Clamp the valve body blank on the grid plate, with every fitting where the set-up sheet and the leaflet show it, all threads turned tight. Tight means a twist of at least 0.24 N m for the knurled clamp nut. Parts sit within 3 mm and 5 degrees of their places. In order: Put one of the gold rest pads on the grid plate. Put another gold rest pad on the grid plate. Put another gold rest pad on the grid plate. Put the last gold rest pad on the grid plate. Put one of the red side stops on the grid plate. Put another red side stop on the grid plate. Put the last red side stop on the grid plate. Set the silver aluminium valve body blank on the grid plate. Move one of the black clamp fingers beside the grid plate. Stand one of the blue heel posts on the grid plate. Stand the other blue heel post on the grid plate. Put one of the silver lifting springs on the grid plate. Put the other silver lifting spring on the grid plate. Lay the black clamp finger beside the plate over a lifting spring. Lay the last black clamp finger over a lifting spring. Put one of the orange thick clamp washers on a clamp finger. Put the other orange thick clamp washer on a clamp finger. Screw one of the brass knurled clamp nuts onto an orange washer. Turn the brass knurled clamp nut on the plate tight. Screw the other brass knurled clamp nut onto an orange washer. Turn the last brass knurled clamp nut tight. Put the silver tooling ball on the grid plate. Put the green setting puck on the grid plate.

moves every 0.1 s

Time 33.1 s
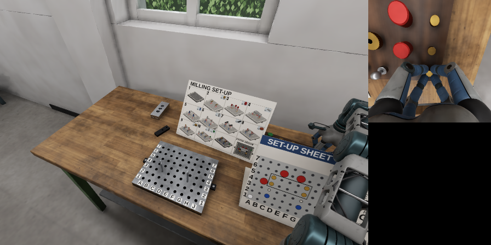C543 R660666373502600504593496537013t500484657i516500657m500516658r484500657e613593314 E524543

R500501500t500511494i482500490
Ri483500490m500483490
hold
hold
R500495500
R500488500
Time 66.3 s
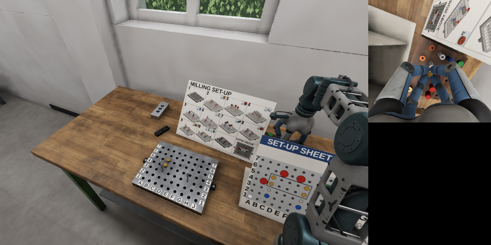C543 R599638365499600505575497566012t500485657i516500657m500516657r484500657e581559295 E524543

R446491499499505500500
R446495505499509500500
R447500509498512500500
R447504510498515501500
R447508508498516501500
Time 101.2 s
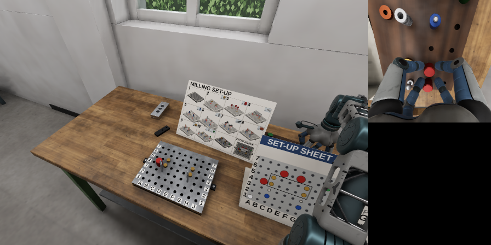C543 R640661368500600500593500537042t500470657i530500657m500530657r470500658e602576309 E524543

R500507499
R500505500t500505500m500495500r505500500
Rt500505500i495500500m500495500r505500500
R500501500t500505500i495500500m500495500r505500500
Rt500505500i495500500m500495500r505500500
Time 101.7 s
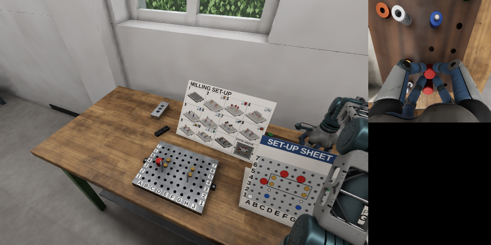C543 R641663368500600500593500538027t500477658i523500658m500523658r477500658e602577310 E524543

Rt500501500i499500500m500499500r501500500
Rt500505497i493500496m500493496r508500496
Rt500509495i486500493m500486493r515500493
Rt500512494i482500491m500481490r519500490
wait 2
R500492500m500483492
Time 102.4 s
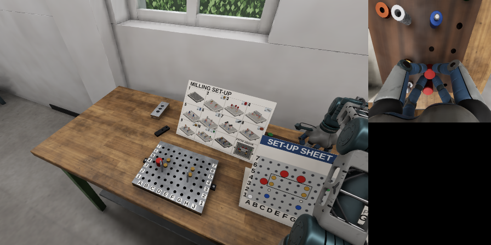C543 R641663367500600500593500538025t500478657i522500657m500522657r478500657e602577310 E524543

R499484500
R496482499500499500500
R492483497500498500500
R484484494499495500500
R474483492499491500500
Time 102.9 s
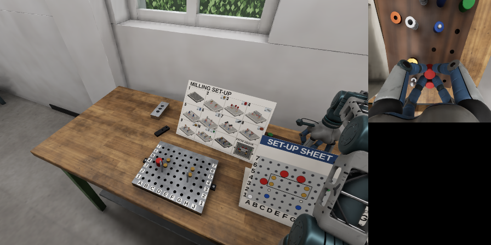C543 R637655366500600500591500541025t500478657i522500657m500522657r478500657e599572307 E524543

R463482490499489500500
R456481488499488499500
R451482489499488499500
R448484491499489500500e475484481
R447486495499491500500
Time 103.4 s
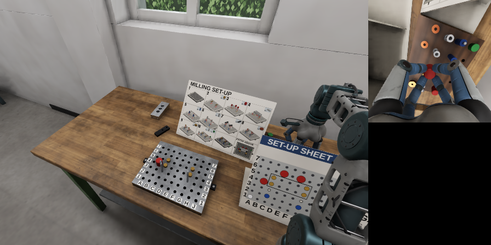C543 R613645361502600499580499559025t500478657i522500657m500522657r478500657e585561297 E524543

R448488497499494500500
R446490502
R445492506500501501500
R447495509501504501500
R447497511502506500500
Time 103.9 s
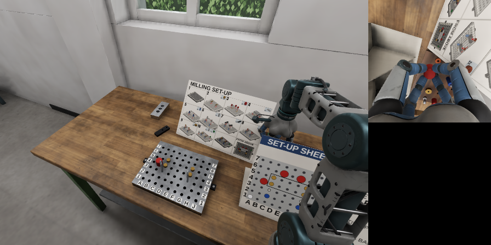C543 R585641362502600500579498562025t500478657i522500657m500522657r478500657e572557293 E524543

R447499512501507501500
R447500511501508501500
R447502510501509501500
R446503509501509502500
R446503507501508502500
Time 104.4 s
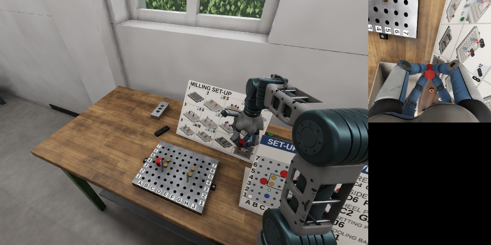C543 R556642368501600502587498549025t500478657i522500657m500522657r478500657e560557298 E524543

R447504505501508502500
R446505502500508501500
R446505501500508501500
R446505500500508501500
R447505498500508501500e478504508
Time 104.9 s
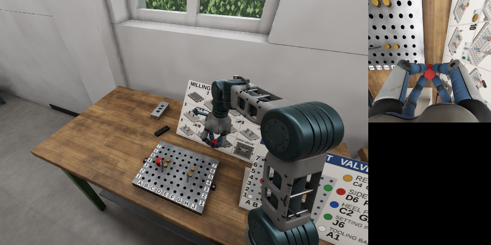C543 R527644369500600502594500535025t500478657i522500657m500522657r478500657e547558302 E524543

R447506496500508501500
R447506495499508501500
R448507494499509500500
R452508493499509500500
R460509494500507500500
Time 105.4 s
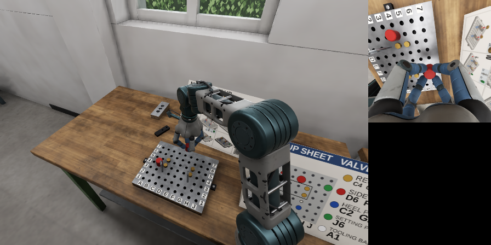C543 R499648366500600500598500519025t500478657i522500657m500522657r478500657e532561306 E524543

R468511495500506500500
R478514496500504500500
R487516497500503500500
R494514499
R499510500
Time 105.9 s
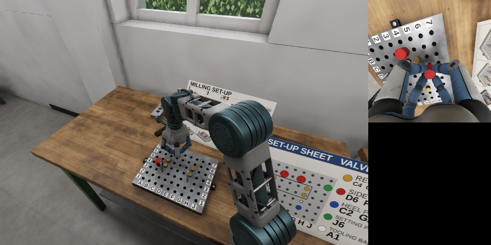C543 R488656365501600500599499512025t500478657i522500657m500522657r478500657e524564309 E524543

R501505500
hold
hold
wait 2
R500500499
R500502499
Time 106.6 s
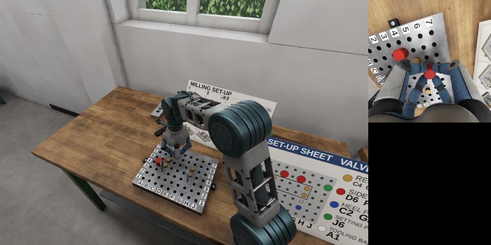C543 R488658365500600500599500512025t500478657i522500657m500522657r478500657e524564309 E524543

R500503499
R500503500
R501503500
R501504500
R500504500
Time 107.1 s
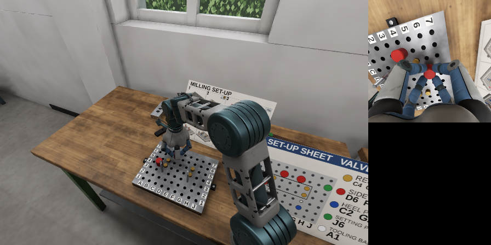C543 R488660365500600500599500512025t500478657i522500657m500522657r478500657e524565310 E524543

R500504500
R500504500
R500504500
hold
hold
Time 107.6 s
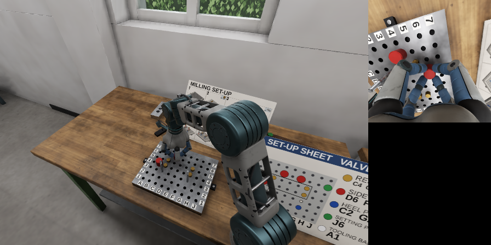C543 R488662365500600500599500512026t500478657i523500657m500523657r478500657e523565310 E524543

Rt500508497i487500494m500487494r514500494
Rt500503499i496500498m500495498r505500498
Rt500499500i501500500m500501500r499500500
Rt500497500i503500500m500503500r497500500
Rt500496500i504500500m500504500r496500500
hold
Rt500498500r497500500
Rt500498500i502500500m500502500
Rr498500500
hold
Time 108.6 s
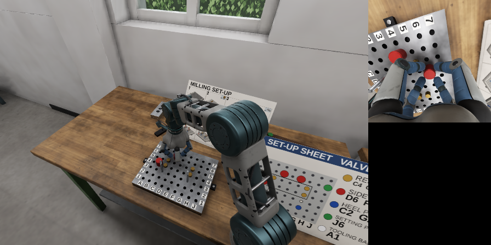C543 R488662365500600500599500512037t500472657i528500657m500528657r472500658e523565310 E524543

R500499500
R500493500
R501487500
R504486501500498500500
R509487502500496500500t500497500i503500500m500503500r498500500
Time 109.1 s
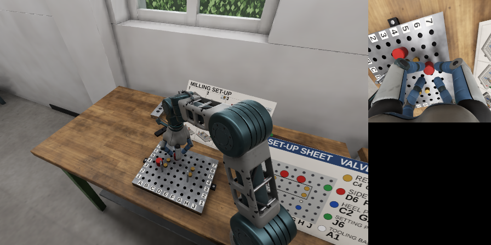C543 R489657365500600500599500514037t500472657i528500657m500528657r471500658e525564309 E524543

R518487505500493499500
R528486507500490499500t500498500
R538484510500488499500
R546482511500486499500
R551482510500486499500
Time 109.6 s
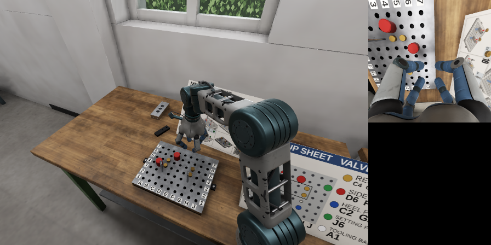C543 R508648370502600501594498534043t500469657i531500657m500531657r470500658e534561307 E524543

R552483508500487499500
R553484507501489499500
R553485505501492499500
R554486503501495500500
R554487500501497500500
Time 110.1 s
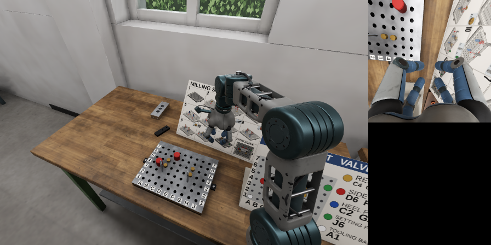C543 R537640373502600503587497549043t500469657i531500657m500531657r470500658e549559303 E524543

R555488497502499500500
R555488496502502500500
R554490494502504501500
R554492492503506501500
R555492491503508501500e526497484
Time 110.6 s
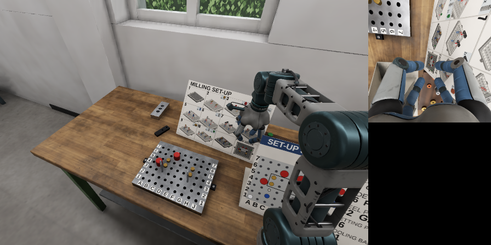C543 R566635369501600508590496543043t500469657i531500657m500531657r470500658e563556295 E524543

R555493490503509501500
R555496490503509501500
R554497490502509501500
R554498490502510500500
R555501491502510500500
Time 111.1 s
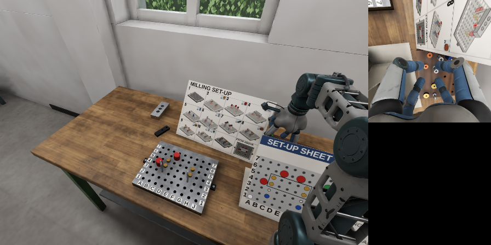C543 R595633364501599512596496527043t500469657i531500657m500531657r470500658e575556288 E524543

R555504491502509500500
R555506492501507499500
R554509494501507498500
R553513495500506498500
R553517497499505499500
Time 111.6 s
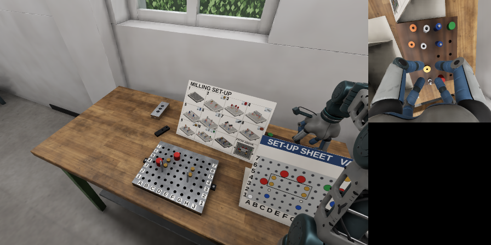C543 R625638361504599513599495515043t500469657i531500657m500531657r470500658e586559290 E524543

R551520498498504499500
R547522499498502499500
R543523500498501499500
R536522501498501499500
R529521502498500499500
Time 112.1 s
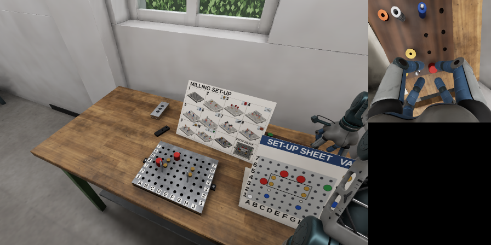C543 R647650361504600508599495511043t500469657i531500657m500531657r470500658e601568299 E524543

R520517502498500499500
R514514501
R507512500
R502509500500499499500
R499505500
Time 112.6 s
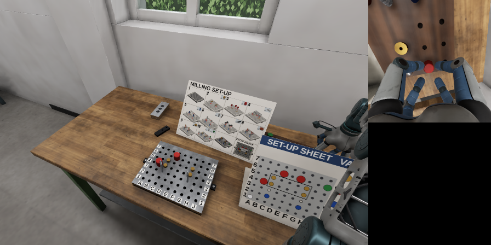C543 R653657361505600506599494512043t500469657i531500657m500531657r470500658e606573303 E524543

R499502501500500500500
hold
hold
R500505500
R500511500
R500515500
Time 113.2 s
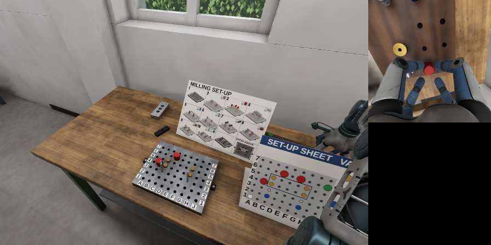C543 R653659361505600506599494512043t500469657i531500657m500531657r470500658e606574303 E524543

R500514500t500504500i496500500m500496500r505500500
R499510499
R500506500t500504500i496500500m500496500r505500500
R500503500t500504500i496500500m500496500r506500499
Rt500504500i496500500m500496500r506500499
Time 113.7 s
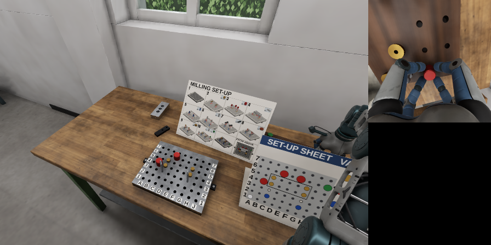C543 R653664361505600506599494512033t500474657i526500657m500526657r476500657e607575304 E524543

Rt500504500i496500500m500496500r505500500
Rt500505500i496500500m500496500r499500500
Rt500499500i501500500m500496500
Rt500503498i496500498m500496498r506500497
Rt500507496i490500495m500490495r513500495
Rt500510496i487500494m500488494r515500494
Ri488500495r513500495
Rt500508497
Rt500509496i487500494m500486493r515500493
R502500500t500510495i485500493m500485492r517500492
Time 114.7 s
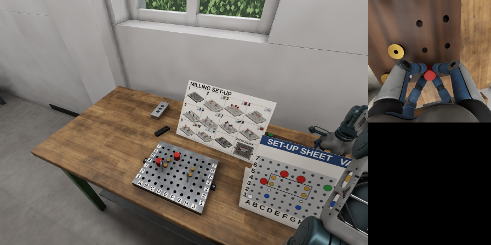C543 R653664361505600506599495512025t500478657i522500657m500522657r478500657e607575304 E524543

R503500500
R506499501t500511495i484500492m500484492r518500491
R510499501500499500500t500513494i482500491m500482491r520500490
R515500502t500514493i479500489m500479489r523500488
R519500501501499499500t500515493i478500489m500478488r524500487
